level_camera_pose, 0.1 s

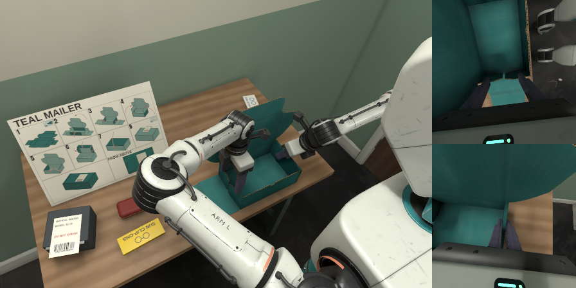R 274 841 631, -25 90 36, 88 5 47, 11. L 83 803 502, 0 100 0, 46 0 -89, 81. Base. Camera 890, 3 78 63, 100 -4 0
R569710408475590536588505547011 L521701376500600500546500411081 B500500500

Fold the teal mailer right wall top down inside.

R569711408474590534588508546006 L520705375500600500546500411080
